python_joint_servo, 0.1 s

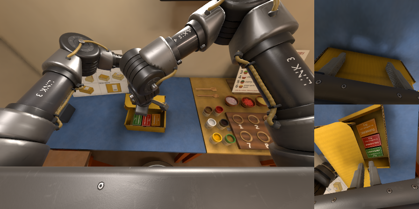R joints 113 -10 -104 117 -69 -7 134, 408 67 199, 32 13 -94, -94 13 -30, 13. L joints 95 2 -123 73 -61 28 -21, 529 66 56, -25 -6 -97, -6 -100 8, 100. Torso joints 740. Base. Head 0 54. Camera 123 -1 625, 58 0 -81, 0 -100 0
right.servo_j([1.977, -0.182, -1.807, 2.040, -1.204, -0.120, 2.330])
right.gripper.move(0.013)
left.servo_j([1.653, 0.037, -2.144, 1.272, -1.057, 0.497, -0.364])
left.gripper.move(0.100)
torso.move(0.740)
base.move(0.000, 0.000, 0.000)
head.move(0.001, 0.951)

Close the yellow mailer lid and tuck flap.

right.servo_j([1.940, -0.229, -1.835, 2.077, -1.205, -0.181, 2.406])
left.servo_j([1.648, 0.051, -2.134, 1.368, -1.031, 0.337, -0.299])
